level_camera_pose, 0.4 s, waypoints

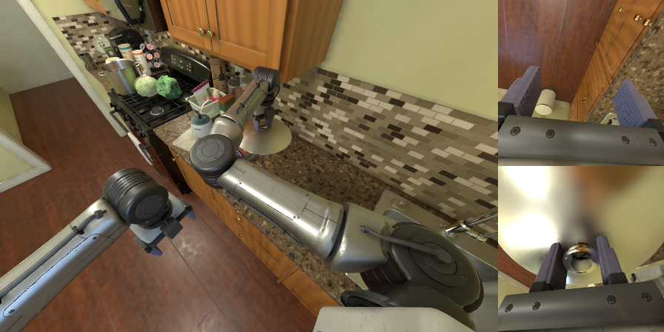R 54 413 555, 0 100 1, 89 -1 45, 40. L -189 425 145, 0 100 0, 58 0 81, 94. Base. Head -54 50. Camera 1656, 0 77 64, 100 0 0
R514603389500600501589499545040 L453606286500600500558500581094 B500500500 E500500

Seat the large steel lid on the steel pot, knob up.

R514603389500600501589499545030 B562491515
